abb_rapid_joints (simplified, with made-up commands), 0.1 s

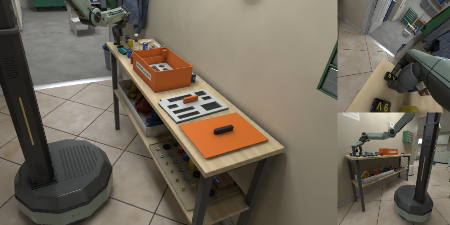R joints -39 37 52 30 -65 -56, 543 514 823, 0 0 -100, 4 100 0, 9, tips 20 36 148, 21 76 150, 8 52 81, -14 49 72. Torso joints 683. Base. Camera -27 -1326 1471, 41 72 -55, 89 -46 6
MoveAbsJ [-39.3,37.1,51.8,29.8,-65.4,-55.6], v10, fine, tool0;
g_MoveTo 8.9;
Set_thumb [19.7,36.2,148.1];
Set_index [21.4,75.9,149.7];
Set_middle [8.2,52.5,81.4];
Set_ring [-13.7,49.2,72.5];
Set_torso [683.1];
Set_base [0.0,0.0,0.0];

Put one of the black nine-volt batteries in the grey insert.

MoveAbsJ [-39.2,36.6,54.4,29.2,-67.1,-54.2], v150, fine, tool0;
g_MoveTo 0.0;
Set_thumb [20.9,50.2,144.4];
Set_index [23.2,62.4,145.8];
Set_middle [8.2,52.5,77.9];
Set_ring [-13.7,50.1,70.0];
